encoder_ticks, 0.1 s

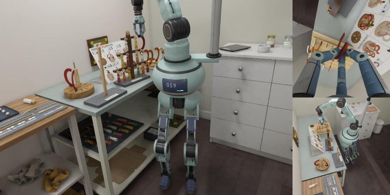R joints 139 32 95 4 61 -27, -400 -340 1056, 1 3 -100, -41 -91 -3, 1, tips 0 -10 146, 6 5 146, -5 5 146. Torso joints 288. Base. Camera 1241 202 1283, -87 -28 -40, -28 96 -7
3630,2408,3126,2099,2737,1736,1,0,-10,146,6,5,146,-5,5,146,288,0,0,2048

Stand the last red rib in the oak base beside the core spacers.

3566,2396,3116,2109,2765,1822,10,0,7,137,-13,-9,131,14,-8,131,288,0,0,2048
